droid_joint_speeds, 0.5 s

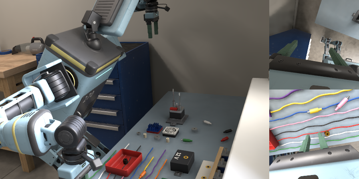R joints 145 102 -108 110 -93 93 13, 355 -570 39, 0 1 -100, -10 -100 -1, 28. L joints 58 125 10 113 -44 105 -155, 309 416 342, 0 0 -100, 0 -100 0, 110. Torso joints 282. Base. Camera 783 -1174 599, -34 88 -33, 94 33 -9

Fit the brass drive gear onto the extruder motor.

[-0.03, 0.04, 0.04, -0.12, -0.01, 0.01, -0.16, 0.74, 0.00, 0.00, 0.00, 0.00, 0.00, 0.00, 0.00, 0.00, 0.000, 0.000, 0.000, 0.000]
